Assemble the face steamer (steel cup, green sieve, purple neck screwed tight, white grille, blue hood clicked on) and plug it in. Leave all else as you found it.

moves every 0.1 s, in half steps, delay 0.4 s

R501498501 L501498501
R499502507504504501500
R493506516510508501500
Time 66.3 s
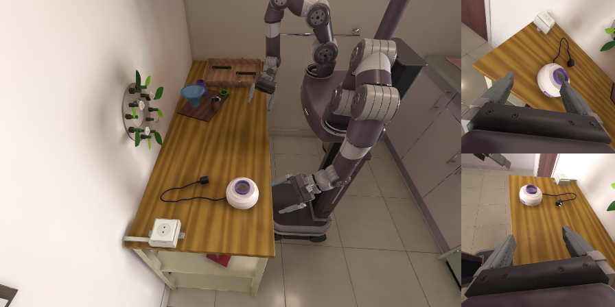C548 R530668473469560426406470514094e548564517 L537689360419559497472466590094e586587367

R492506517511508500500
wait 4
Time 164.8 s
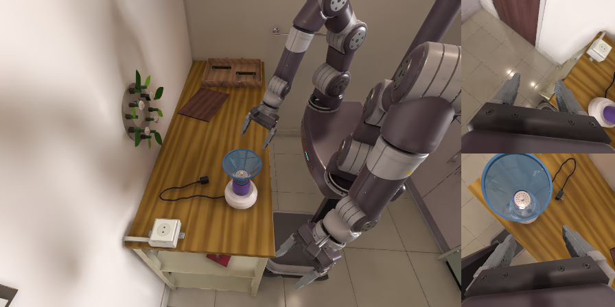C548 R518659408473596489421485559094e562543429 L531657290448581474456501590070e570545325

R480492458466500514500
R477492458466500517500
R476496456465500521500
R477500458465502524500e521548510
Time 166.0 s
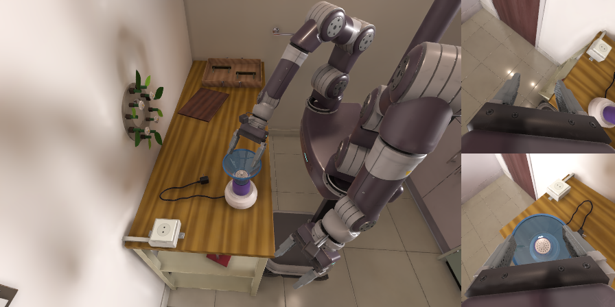C548 R505660383458572445420500560094e566562432 L530657290448581474456501590070e570544324

R501514501
R501526501e482512490
R500534500499502499500e473516487
R501536501e473518487
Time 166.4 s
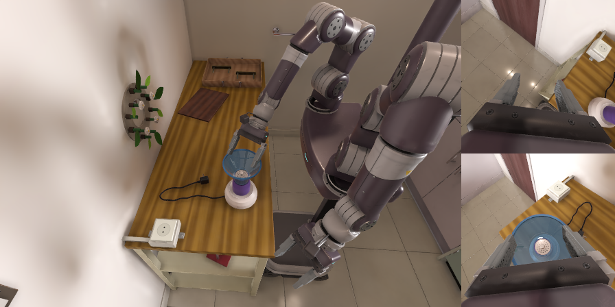C548 R506660383458572444420500560094e566562432 L531657290448581474456501590070e570544324

R501532501e477516489
R501524501e480512489
R501520501
R503518503
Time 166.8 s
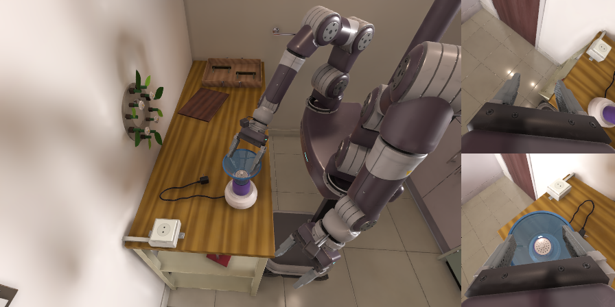C548 R505666383458572444420501560094e561566430 L531657290448581474456501590070e570544324

R503520503
R503524503
R503526503
hold
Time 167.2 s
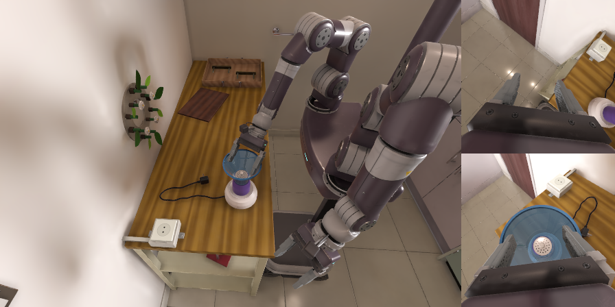C548 R505670382458571444420501560094e558568429 L531657290448581474456501590070e570544324

hold
hold
hold
R503514503
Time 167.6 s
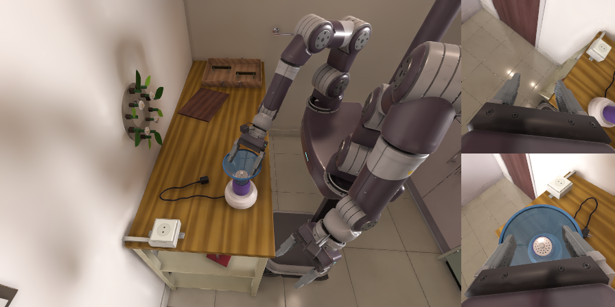C548 R505671382457570443420501560093e558569429 L531657290448581474456501590070e570544324

R503502503
R503480503e506478500
R501454504501500499500e508458503 Le501500501
R494432506500498503500e507444507 Le503500506
R490438513503494500462e501448510 Le504502507
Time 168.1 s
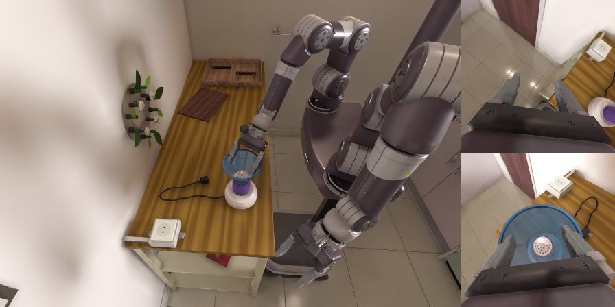C548 R505671382458571444420501560092e558568429 L530657290448581474456501590070e570544324

R472450520507488499500
R452470528511482497500
R432486537517476497500
R422498544521474496500
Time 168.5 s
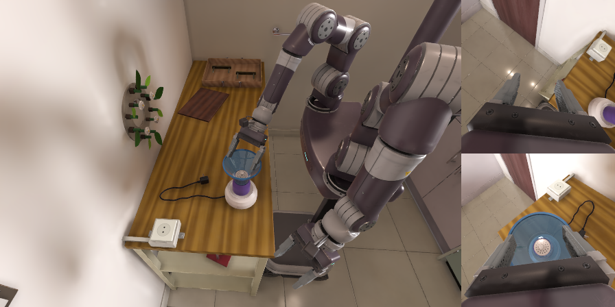C548 R504660383459572444419500559076e559559430 L531657290448581474456501590070e570544324

R419502547523472497500
R421504548523470497500
R428512547523470497500
R436526544523470497500
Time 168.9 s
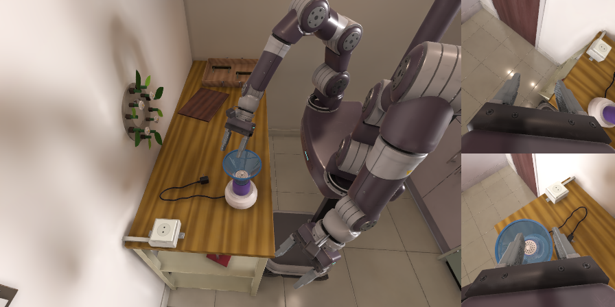C548 R490657391471580447410496543056e548555432 L530657290448581474456501590070e570544325

R449546537523470497500
R462564530524470496500
R473578521524470496500
R480586517523470497500
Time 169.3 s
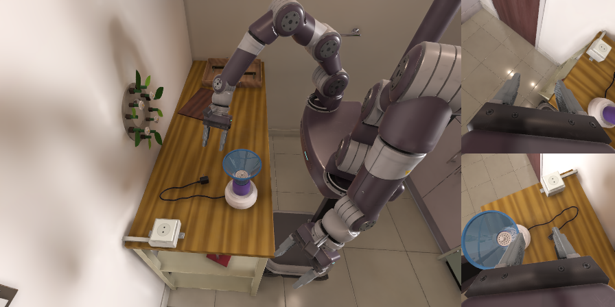C548 R476660399483587454403494524056e534560434 L530657290448581474456501590070e570544325

R483592517521470499500
R483594517521470499500
R483592517523472497500
R484588513521474499500
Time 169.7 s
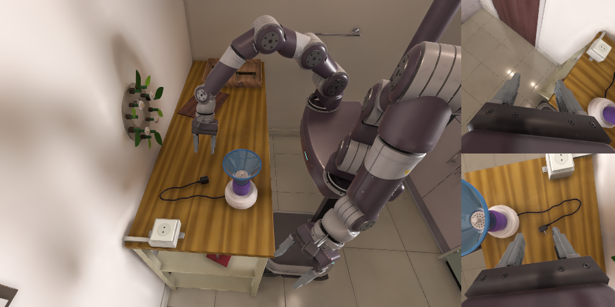C548 R468678405496595469400496499056e522574432 L530657290448581474456501590070e570544325

R490580507516478499500
R496568504508484500500
R499546501504492501500
R501526499
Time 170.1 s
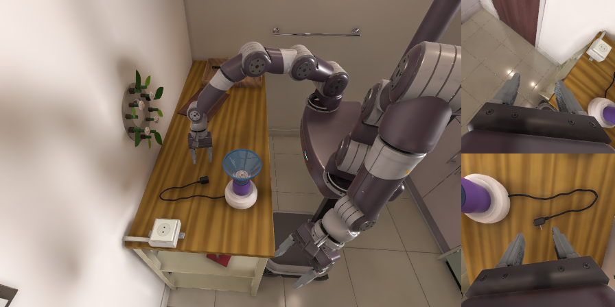C548 R464697408503599483402500480056e515592429 L530657290448581474456501590070e570544325

R503510497
hold
hold
hold
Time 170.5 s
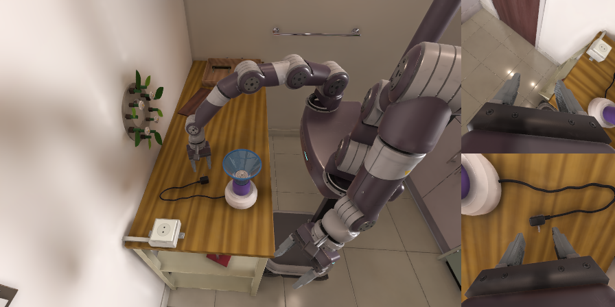C548 R464705408504599486403501475056e513603428 L530657290448581474456501590070e570544325

hold
R503508500
R506520497
R507534493
R506540492501500501500
R504542493
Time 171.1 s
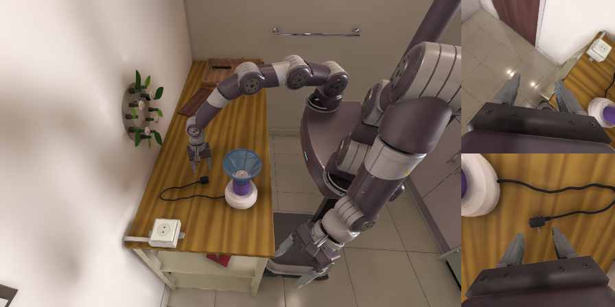C548 R464706408504599486403500475056e513604427 L530657290448581474456501590070e570544325

R503534494
R503524497
R503516500
hold
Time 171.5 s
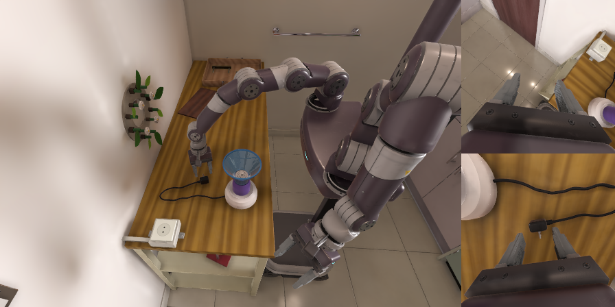C548 R465713406504599487403500475056e512611426 L530657290448581474456501590070e570544325

R501500501
hold
R501498501500500500460
R501498501500500500460
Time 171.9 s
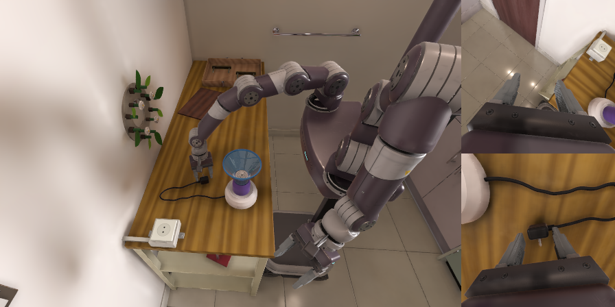C548 R465719405504599487403500475056e512614425 L530657290448581474456501590070e570544325

R501498501500500500460
R501498501500500500490
R501498501500500500490
R501498501500500500490
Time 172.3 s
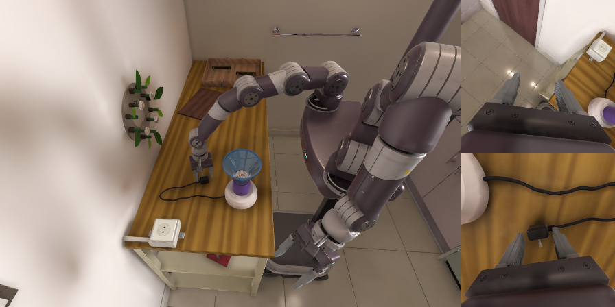C548 R465718405504599487403500475039e512614425 L530657290448581474456501590070e570544325

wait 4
R504490501 L496502510501502501500
R504478501 L486506520506504503483
R500460500499500501500 L469512534511508506500e484514493
R500448497496502501500 L455518548517512508500e475520492
R496444490490504501500 L441524565523514511500
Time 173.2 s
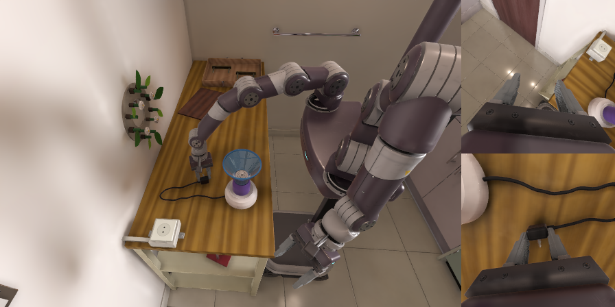C548 R465718405504599487403500475039e512614425 L530657290448581474456501590070e570545324

R490446482484508504500 L431528575525518514500
R484460470477512506500 L426530579527520516500
R479470462470516507500 L426530579528520517500
R476476459467518510500 L428528581528518517500
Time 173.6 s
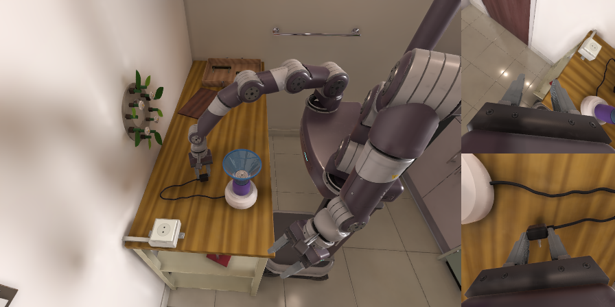C548 R464710405502599485403499476039e513605426 L522661298443581485462491592053e565548322

R473474459466518511500 L428528581527518516500
R476476459466518511500 L428528581527520516500
R475476458465518510500 L428528581528520514500
R473474459465520510500 L429526579530518516500
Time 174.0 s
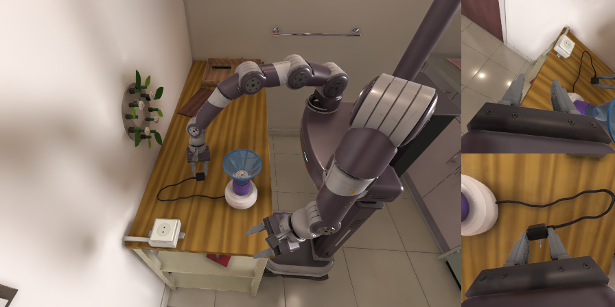C548 R461703398496595469401492486039e513602428 L506667313434575508477470592053e551557317

R475474460466518511500 L429526579528518517500
R479478465469516511500 L429526579527518516500
R482480467472514508500 L431526578527520516500
R486484477480510506500 L431524575527518516500
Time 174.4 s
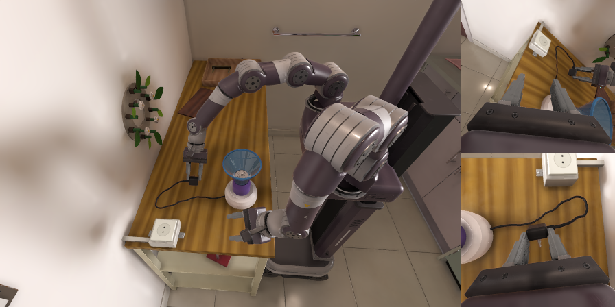C548 R455698388485585449401483501039e514602429 L491674329430565531492451587053e536569316

R492488489487508504500 L429524576527518516500
R497492494 L431524575527518516500
R500496500 L435524574525516514500
L446520562518512510500
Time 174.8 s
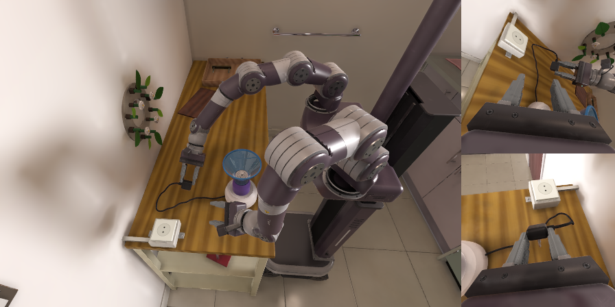C548 R450694381474572435404479516039e514604429 L475680345430550551510435576053e522585319

L456516549513508507500
R504496501499500501500 L472510534
L483504520503500503500
L493500510
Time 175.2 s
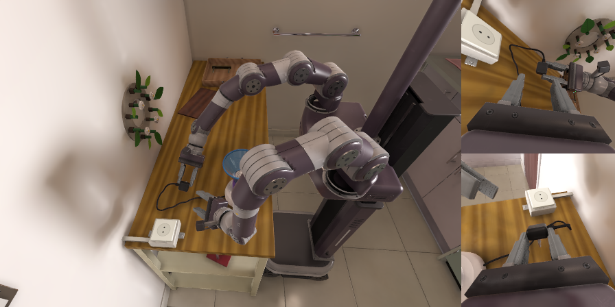C548 R449694380471569434404479520039e514605429 L459686362434531568526424559053e513600326

hold
hold
hold
hold
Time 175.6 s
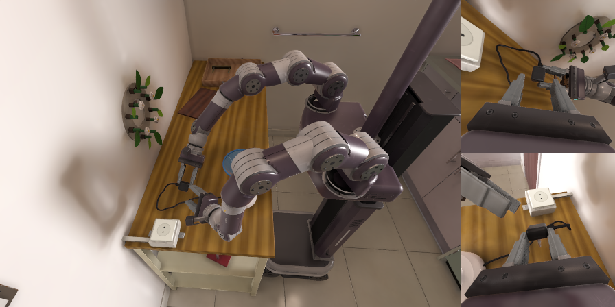C548 R449693380471569433404479520039e514604429 L455687366435527570528422556053e510605330

hold
L503496503
R504498501
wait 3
L497500508
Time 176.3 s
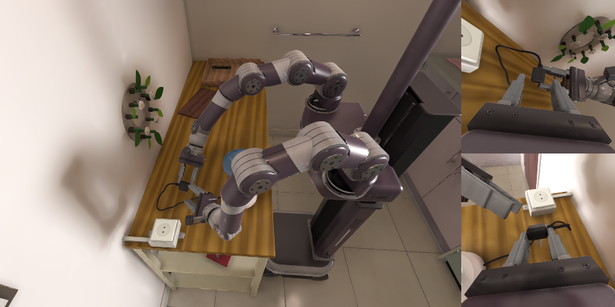C548 R450693380471569433404479520039e514604429 L455687367434527570528422557053e510605330

L492502517
L484506527499502501500
R501496501 L477510534
L475510534499500501500
L477508531
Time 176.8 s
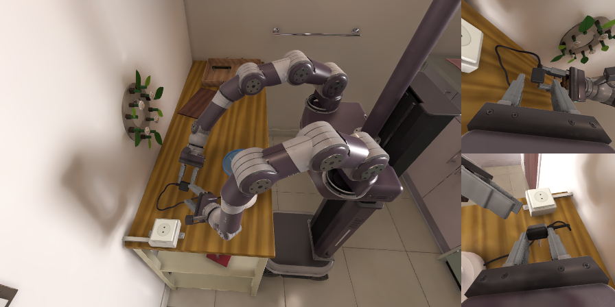C548 R450693380471569433404479520039e515604429 L454687367434527570528422556053e510605331

L480506525499500501500
L484506521
L489502517
L494502511
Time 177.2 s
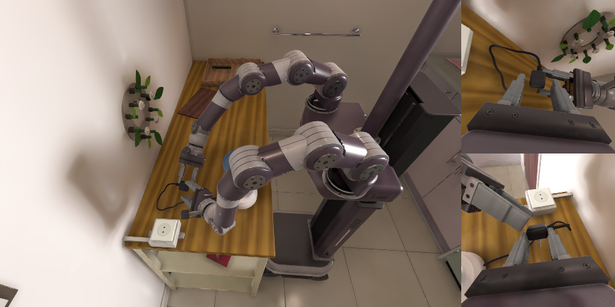C548 R450693380471569433404479520039e515604429 L449690374435527571529423557053e508609337

L497500506
hold
hold
L503498500500500500460
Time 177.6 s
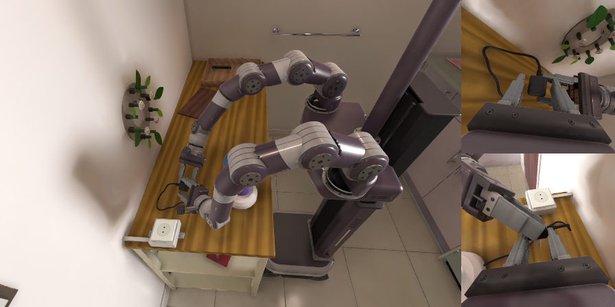C548 R450693380471569433404479520039e515604429 L446691378435527571529423557053e507611340

L503496500500500500460
L501496501500500500460
L503498503501500501490
L503498503501500501490
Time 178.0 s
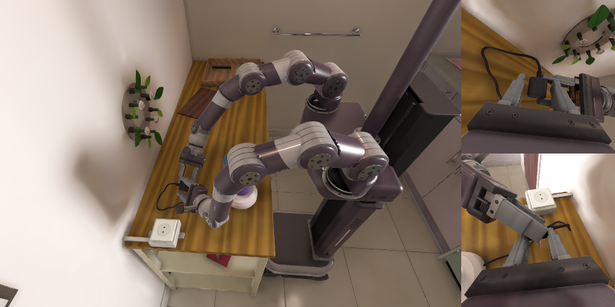C548 R450693380471569433404479520039e515604429 L445691378435527571529423557053e507611340

L501498501500500500490
hold
hold
hold
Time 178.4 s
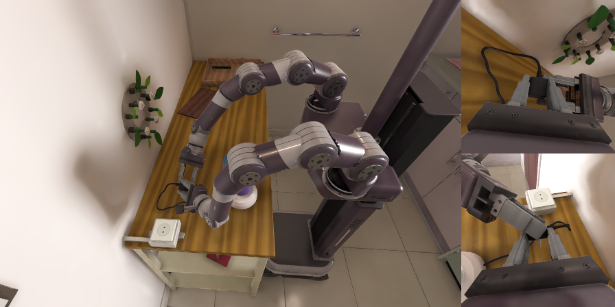C548 R450693380471569433404478520039e515604429 L445691378435527571530423557035e507611340

hold
R503498500500500500510
R503498500500500500508
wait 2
R506494506
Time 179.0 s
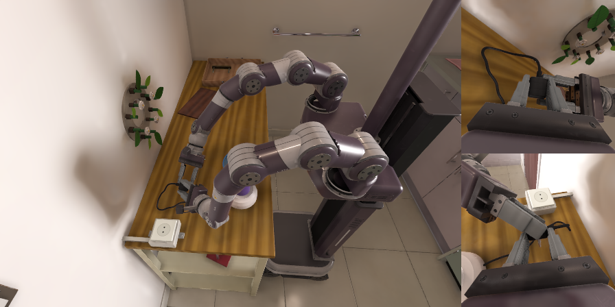C548 R450693380471569433404479520039e515604429 L445691378435527571529423557035e507611340

R508488511
R510478521 L504496501
R516466533
R521452547499502499513 L501498499499500501500
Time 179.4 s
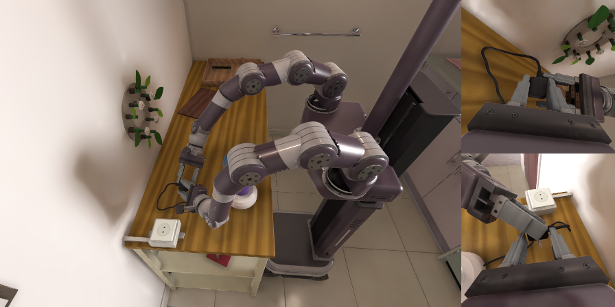C548 R450693380471569433404479520047e515604429 L445691378435527571529423557035e507611340

R525442559497508497500 L500498494493498501500
R525434568497514494500 L500500486486496500500
R525428576496522493500 L500500477479494499500
R524426581496528490500 L499502467470492499500
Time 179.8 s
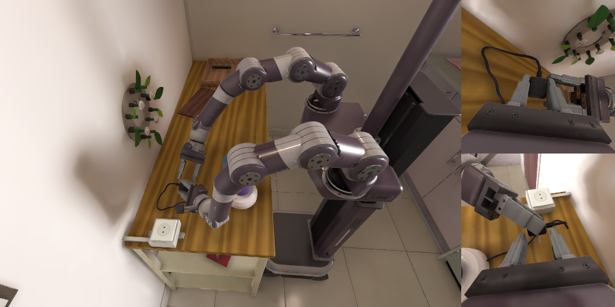C548 R452688385471569433404479520048e516596433 L445691378435527571529423557035e507611340

R524424583496532490500 L497502460465492499500
R524424586496532490500 L496504456463490497500
R524424586494532489500 L497504455462490496500
R523424585494534489500 L497504455460490497500
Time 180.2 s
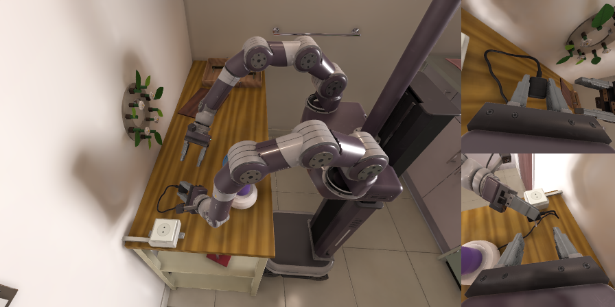C548 R457673401464568436408484535060e523581441 L445692373432537564527432568035e508606339

R523424585494534489500 L496502456460490497500
R523426582494532489500 L497502455462490496500
R520434574496528490500 L496502453462490496500
R516448558497522492500 L494502452460490497500
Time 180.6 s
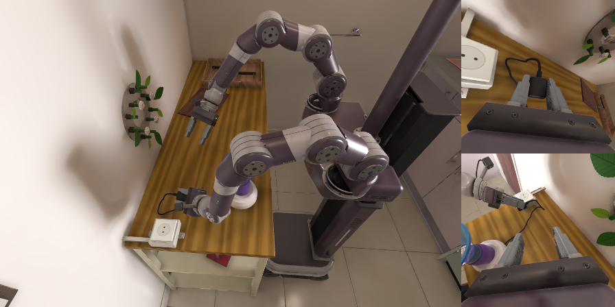C548 R461657419454569444418492556060e533566448 L444693364430554547520452585035e510598340

R511466540497516494500 L496502453462490499500
R507482521500510497500 L497504458465490499500
R503490508e506494500 L497508466470492499500e513506516
Re494494503 L497508475479494499500e524520513
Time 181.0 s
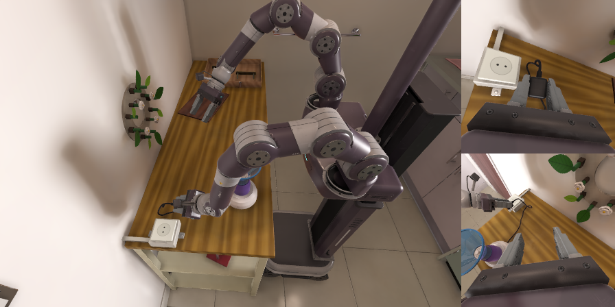C548 R464645433449570450429498571060e543555453 L443694356429565528514473595035e511593342

Re493494501 L499508484487496499500e537530508
R503498500e494496500 L501504493e534526506
Re497502503 L503502497497498500500
L501498499
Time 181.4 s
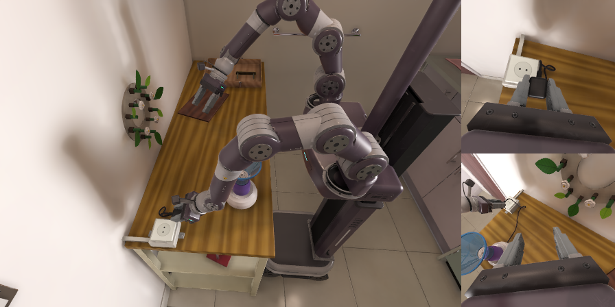C548 R465642437447571453434500575060e545553453 L442696347429570508508497600035e515594345

L501498499499500501500
hold
hold
hold
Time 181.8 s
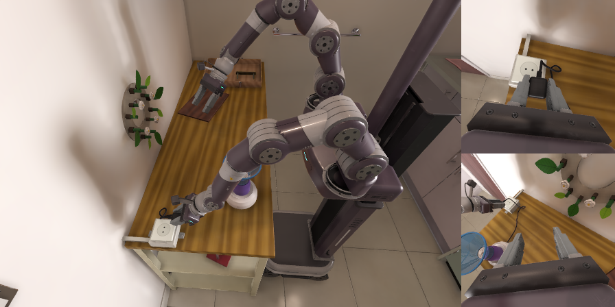C548 R465642437447571453434500575060e545553454 L442697346430571505506500600035e519597346

L496498499
L487500496
L475504492
L467506487
L462506487
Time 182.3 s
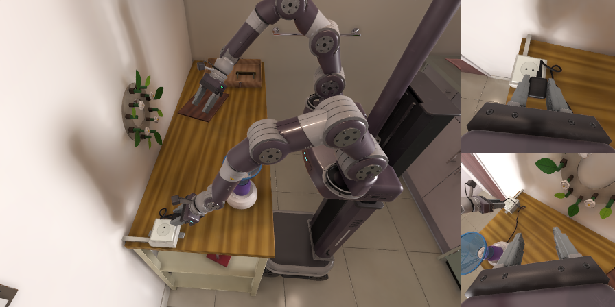C548 R465642437447571453434500575060e545553453 L442697346429571505507500600035e519597345

L460504486500500500500
L463504486
L466506486500498500500
L475508492
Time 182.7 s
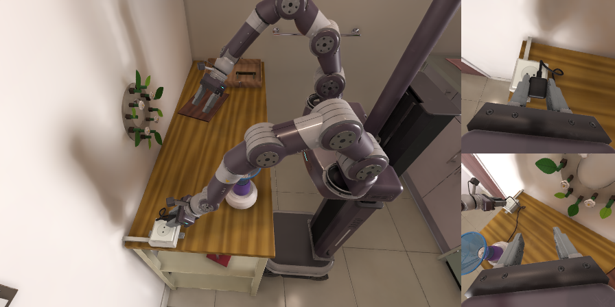C548 R465642437447571453434500575060e545553453 L435699344429571505507500600035e516601344

L486512494
L494512497
L500514500
L501516501
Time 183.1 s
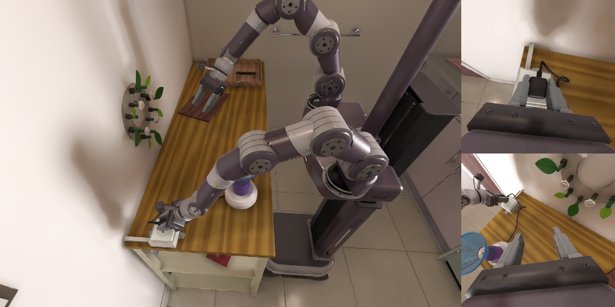C548 R465642437447571453434500575060e545553453 L427701342430571505506500600035e512606343

L503516500
L501520501
L500514500
hold
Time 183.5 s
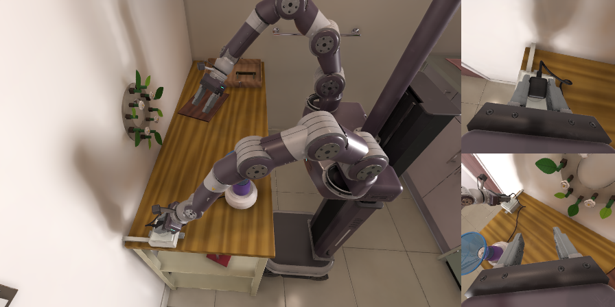C548 R465642437447571453434500575060e545553453 L426703341430571504506500600035e511609343

hold
hold
L501506501
L501508501
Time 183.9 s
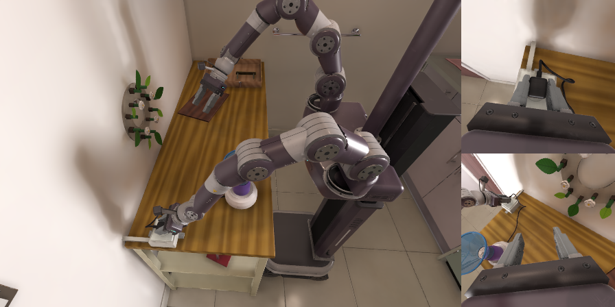C548 R465642437447571453434500575060e544553454 L427705341430571504506500600035e511611343

L501514501500500497500
L503520500
L504524501
L506530500500500497500
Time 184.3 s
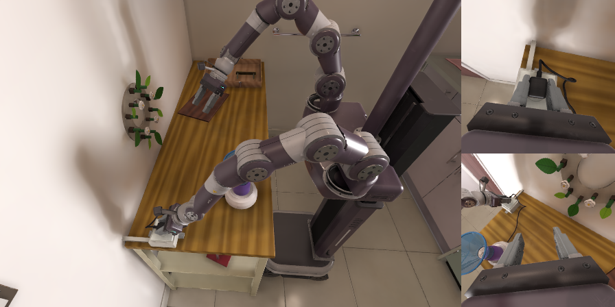C548 R465642437447571453434500575060e545553454 L427706341430571504506500600035e511611343

L506534500
L507540501
L508542500
L508536500501500493500
